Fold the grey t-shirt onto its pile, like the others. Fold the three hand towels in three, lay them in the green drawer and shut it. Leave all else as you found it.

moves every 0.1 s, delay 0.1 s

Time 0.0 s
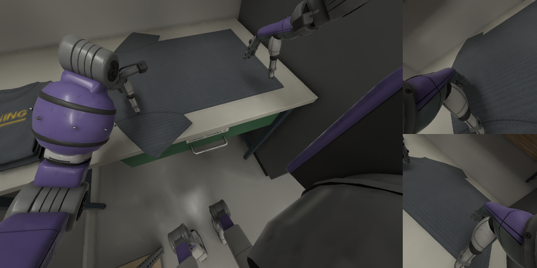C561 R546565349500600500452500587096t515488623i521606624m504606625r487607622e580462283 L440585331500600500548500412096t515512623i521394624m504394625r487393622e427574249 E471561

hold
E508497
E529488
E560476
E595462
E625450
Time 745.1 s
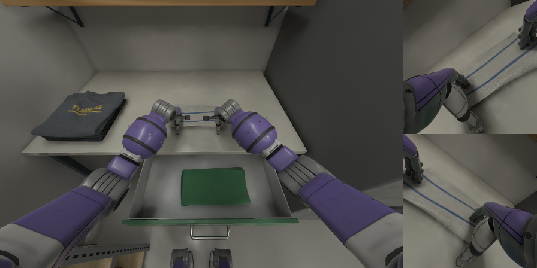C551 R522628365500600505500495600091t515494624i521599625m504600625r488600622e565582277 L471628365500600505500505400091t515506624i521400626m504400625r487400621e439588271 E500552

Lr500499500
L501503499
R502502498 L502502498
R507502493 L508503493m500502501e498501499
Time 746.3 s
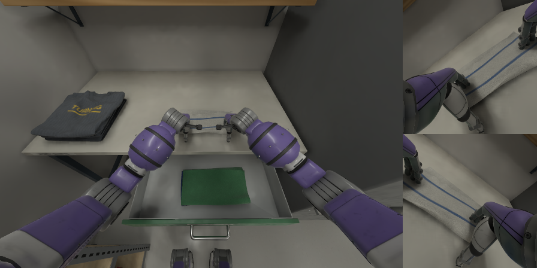C551 R533627353500600505500495600091t515494624i521600626m504600625r488600622e579585267 L482628353500600505500505400091t515506624i521400625m504400625r487400621e440592266 E500552

R512502483m500498501 L512503482
R510502483 L510503482
R509502483i500499500 L510503482m501503500
R509502482 L509503481
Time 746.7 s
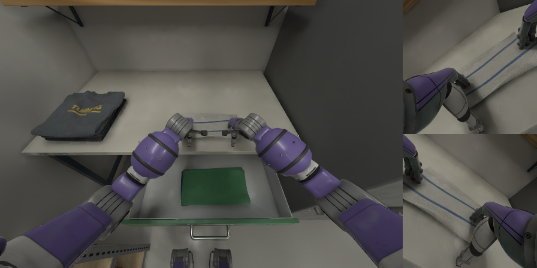C551 R537627346500600505500495600091t515494624i521600625m504600625r488600622e585585262 L487628347500600505500505400091t515506624i521400625m504400625r487400621e441595262 E500552

R508502481 L509503481
R507503481 L507503481499500500500
R505503483500501500500i500498500m500499500r500499500 L505503482500500500500t500499500r500502500
R503504485503501500500m500498500 L502505485502500500500i500502500m500502500r500501500
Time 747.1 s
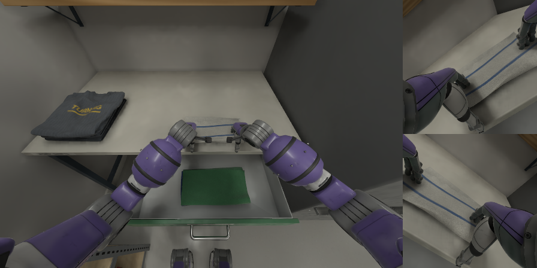C551 R540628339500600506500494600091t515494624i521600625m504600626r488600622e590585256 L490628339500600506500506400091t515506624i521400625m504400625r487400621e441597257 E500552

R501505487505500500500t500501500m500497500 L501506487505500500500t500498500i500503500r500502500
R501505489506500500500t500504501i500496501m500499500r500494500 L500506489506500500500t500496501i500503501r500506500
R500505491507500500500t500502500m500498500r500499500 L500506490506500500500t500498500i500503501m500503501r500503500
R500506492507500500500t500502500m500499500r500495500 L500506492507500500500t500497501i500504501m500502501r500505500e492503487
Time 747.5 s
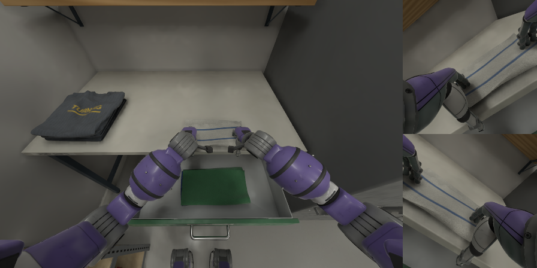C551 R541629335500599514501486599088t515496625i521598625m504600625r488597622e593587249 L490629335500599514500514401087t515503625i521401625m504401625r487403621e439600251 E500552

R500506493507500500500t500508501i500493501m500497500 L500506492507500500500t500491501i500508501m500504501
R500505494508500500500t500502500i500496500m500495500r500497500 L500506493507500501500t500498499i500504500m500505500r500502501
R500505495508500500500t500503499i500495500m500494500r500497500 L500506494507500500500t500500499i500504500r500503501
R500505496508500500500t500500499i500496500m500494500 L500506496507500500500t500502499i500504500m500505500
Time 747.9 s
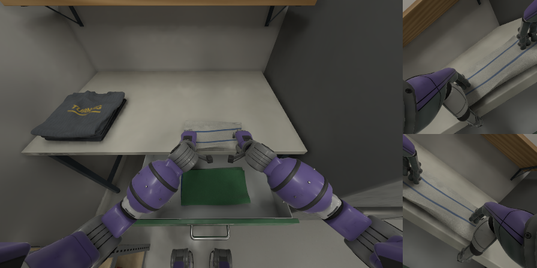C551 R541630333500597525501475597080t515501625i521595625m504597625r488594622e593588243 L490630333499597525500525403079t515498625i521404626m504403625r487406621e437601245 E500552

R499505497507500501500t500502499 L500505497507500500500t500499500i500505500m500505500r500502500
R499504497504500500500t500505501i500495501r500495500 L500504498t500493500m500502500r500503500
Rt500501500i500498500r500500499 L500504498501500500500t500499500i500502500m500502500r500501500
R500502500500500500500m500497501 Lt500497500i500504500m500502500r500504500
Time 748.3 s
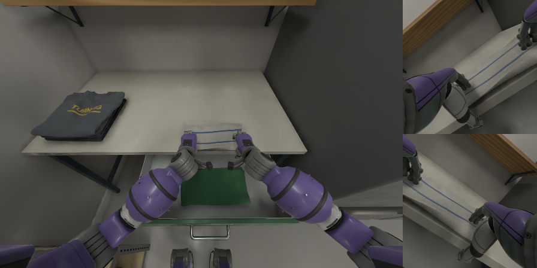C551 R541631332500594533501467594075t515504625i521592626m504594625r488590622e593590238 L490631332500594533500533406075t515496625i521406625m504406625r487408622e436602241 E500552

R500502500m500497501r500502500 Lt500502499i500503500m500503500r500499500
Ri500498500m500496501 Lm500504500r500499500
Lt500502500i500503501r500499500
Rt500501500i500497500r500498500 L500502499500500500500t500499500i500504500m500504500r500502500
